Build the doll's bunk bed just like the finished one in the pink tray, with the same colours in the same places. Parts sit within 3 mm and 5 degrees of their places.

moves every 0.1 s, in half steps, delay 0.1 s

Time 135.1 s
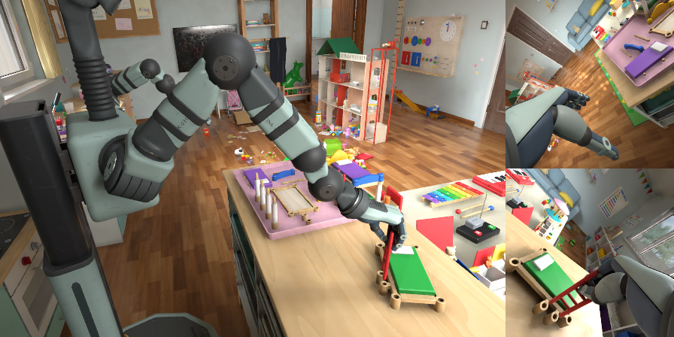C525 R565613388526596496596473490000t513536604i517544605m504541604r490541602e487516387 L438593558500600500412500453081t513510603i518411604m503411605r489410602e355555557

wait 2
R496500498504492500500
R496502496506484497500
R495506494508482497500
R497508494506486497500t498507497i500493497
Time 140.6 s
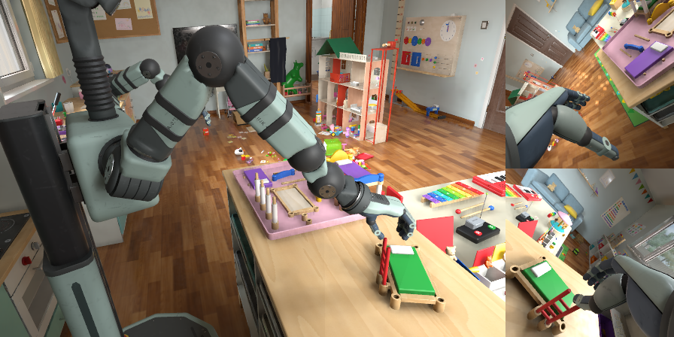C525 R564607388529596503596471498027t512519604i518559606m504559605r489559602e482514381 L438593558500600500412500453081t513510603i518411604m503411605r489410602e355555557

hold
hold
Rt500499500i500502500
Rt500493502i500509502m500505501r501496498
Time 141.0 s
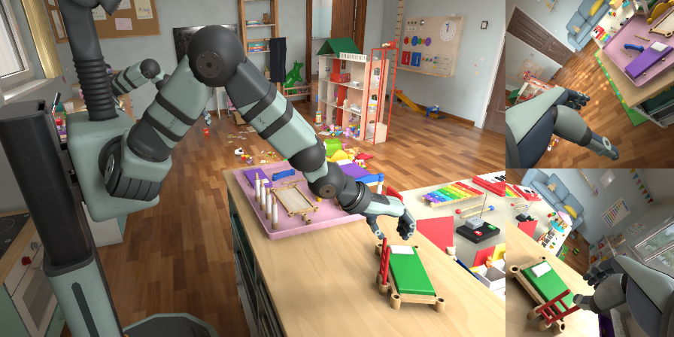C525 R564607388529596503596471498027t512519604i518559606m504559605r489559602e482514381 L438593558500600500412500453081t513510603i518411604m503411605r489410602e355555557

Rt500483501i501519501m500515501r502482487
Rt500476499i502522499m501524500r502477472
Rt500478497i502520497m502524499r501481462
Rm502516499r501493468
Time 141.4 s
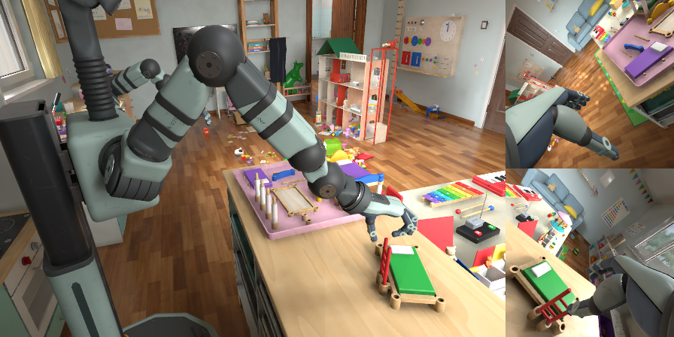C525 R564607388529596503596471498074t512496605i520584606m504582606r491535573e482514381 L438593558500600500412500453081t513510603i518411604m503411605r489410602e355555557

Rr501499483
Rr500500494
Rr500500498
hold
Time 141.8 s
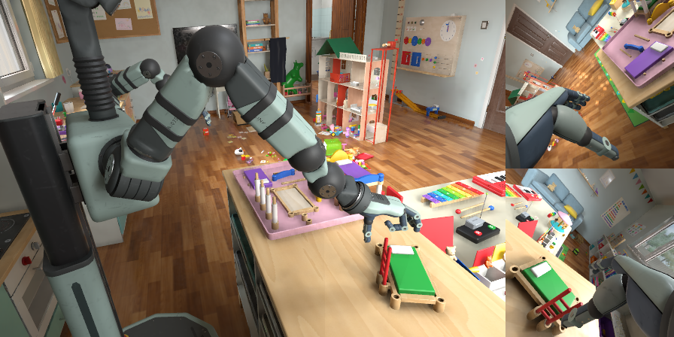C525 R564607388529596503596471498080t512490603i520589604m506589606r492533556e482514381 L438593558500600500412500453081t513510603i518411604m503411605r489410602e355555557

hold
hold
R485498514500500502500t500508502i500495501m500498500
R469498529498500504500t500512502i500492501m500494500
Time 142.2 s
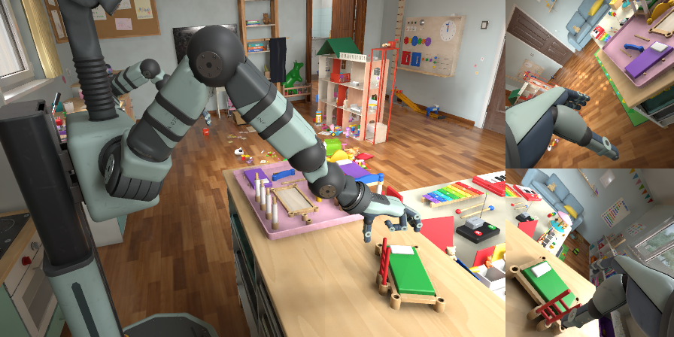C525 R564607388529596503596471498080t512490603i520589604m506589606r492534556e482514381 L438593558500600500412500453081t513510603i518411604m503411605r489410602e355555557

R453496549499500506500t500514501i500490500m500491499
R440496565499500508500t500512500i500490500m500490500
R429498574499500510500t500510500i500490500m500489500
R426498576499498512500t500510500i500490500m500489500
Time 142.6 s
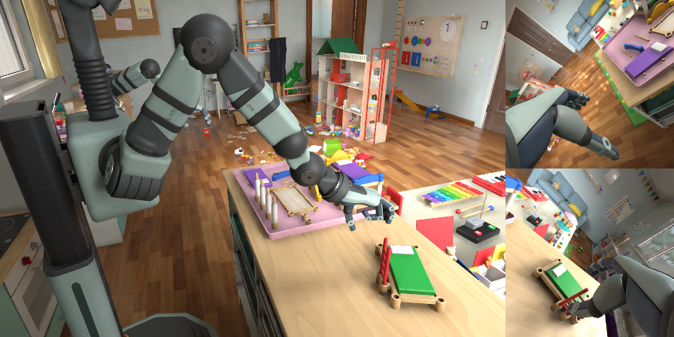C525 R554606399524597502597476498058t512506605i520576605m506579605r492534556e479509388 L438593558500600500412500453081t513510603i518411604m503411605r489410602e355555557

R424500578499498512500t500508500i500489500m500489500
R424500578499498512500i500489500m500489500
R424500578499498512500t500504500i500495500
R424500578499500512500i500496500m500495500
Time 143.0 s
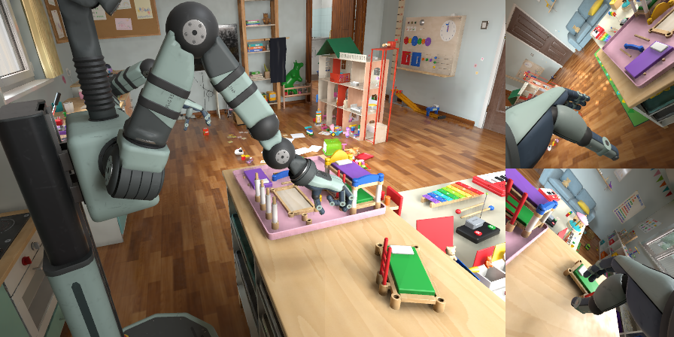C525 R536606418515599502599485499034t512515605i520562605m506563605r492534556e469503405 L438593558500600500412500453081t513510603i518411604m503411605r489410602e355555557

R424502578497500512500t500503500m500496500
R424504578497498512500t500503499i500497499m500498499
R426506578499498512500t500501500i500499500m500499500e454498557
R428510576499498512500t500501500i500499500m500499500e464500540
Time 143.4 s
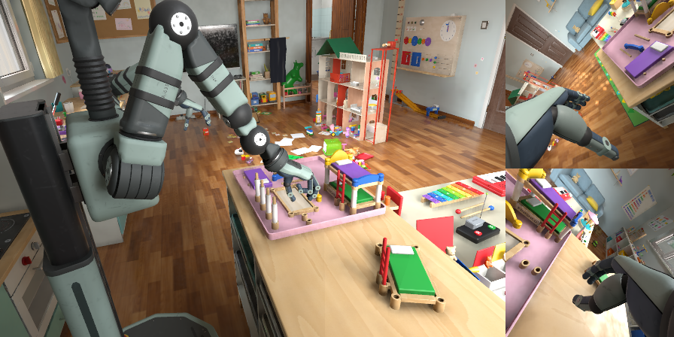C525 R520607435507600500600493500028t512519604i520559605m505560605r492534556e458502420 L438593558500600500412500453081t513510603i518411604m503411605r489410602e355555557

R433512569499500510500t501505499i500498500m500497500r500500499e486502522
R444514558501500508500t500501500i500501500m500499500r500500499e505506510
R460516542501500506500t500499500i500501500m500501500r500500501e521508504
R475518527500498504500r500500501e524512503
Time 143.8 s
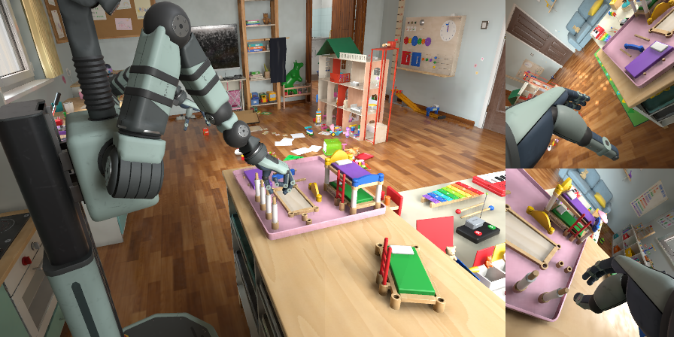C525 R509610447501600500600499500025t513521604i520559605m505558605r492534555e456502423 L438593558500600500412500453081t513510603i518411604m503411605r489410602e355555557

R487512511m500501500e518508502
R494504503
hold
hold
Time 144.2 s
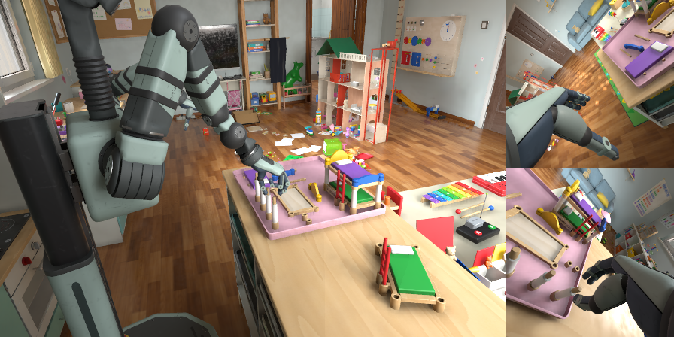C525 R506612450500600500600500501028t513519604i520559605m506560605r492534556e459504423 L438593558500600500412500453081t513510603i518411604m503411605r489410602e355555557

hold
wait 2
R502498496
hold
hold
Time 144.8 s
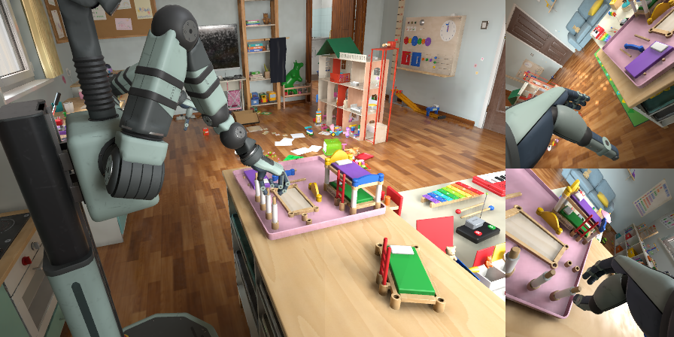C525 R507612449500600500600500501028t513519604i520559605m506560605r492534556e459504423 L438593558500600500412500453081t513510603i518411604m503411605r489410602e355555557

hold
R500516496
R500534496502502500500
R500546498
